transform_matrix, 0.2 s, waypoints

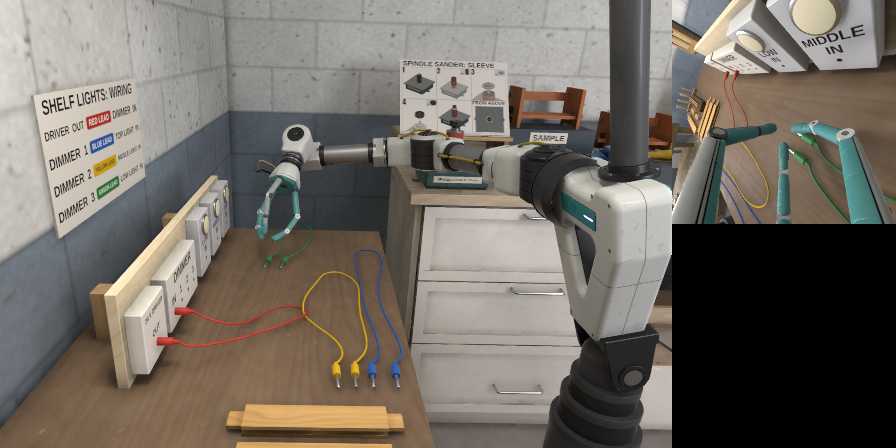R 689 -377 79, 22 71 -66, -20 -63 -75, 26, tips 0 -20 199, 16 10 199, -17 10 200. Base. Camera 542 757 529, -2 -94 -35, -100 1 3
matrix: 0.953 -0.205 0.224 0.689 -0.303 -0.631 0.714 -0.377 -0.005 -0.748 -0.664 0.079; gripper: 0.026; thumb: 0.000 -0.020 0.199; index: 0.016 0.010 0.199; middle: -0.017 0.010 0.200
base: 0.000 0.000 0.000

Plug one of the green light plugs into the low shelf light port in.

matrix: 0.986 -0.114 0.123 0.681 -0.168 -0.662 0.731 -0.422 -0.002 -0.741 -0.671 0.059; thumb: 0.000 -0.019 0.199
